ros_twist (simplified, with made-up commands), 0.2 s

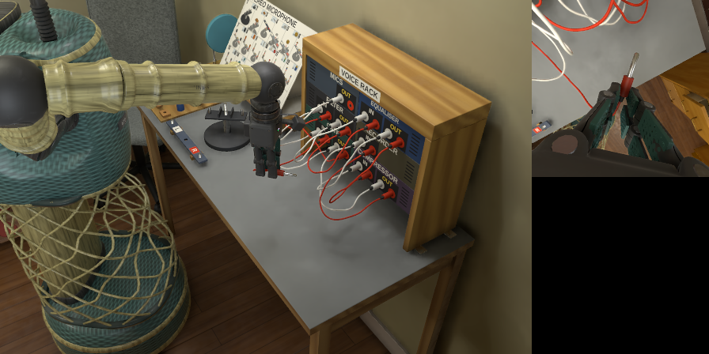R 673 -254 1038, 1 1 -100, -14 -99 -2, 13. Camera 834 -1209 1827, -13 75 -65, 99 15 -3

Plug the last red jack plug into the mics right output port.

twist: {linear: {x: -0.030, y: 0.077, z: 0.180}, angular: {x: -0.03, y: 0.00, z: 1.44}}
gripper: {position: 0.000}
